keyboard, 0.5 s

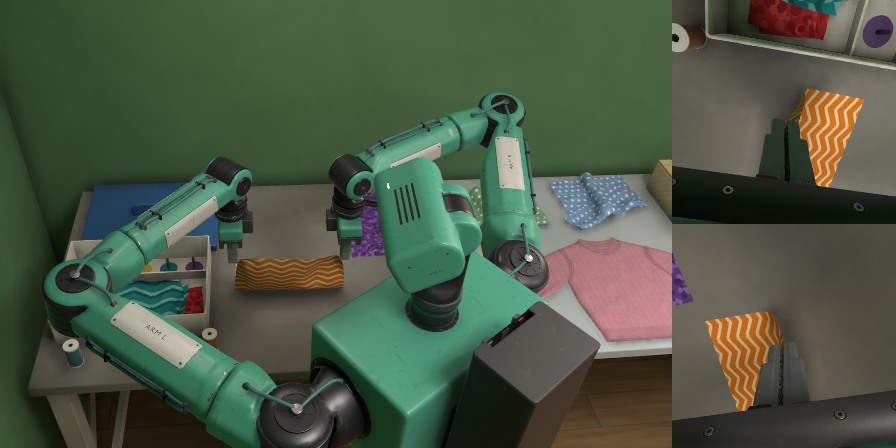R 68 989 1044, 0 100 0, 9 0 -100, 1. L -173 988 1020, -1 100 0, -10 0 100, 1. Base. Camera 1136, 3 66 75, 100 -5 0

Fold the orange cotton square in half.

R> a1 w10 z2 L> a1 w10
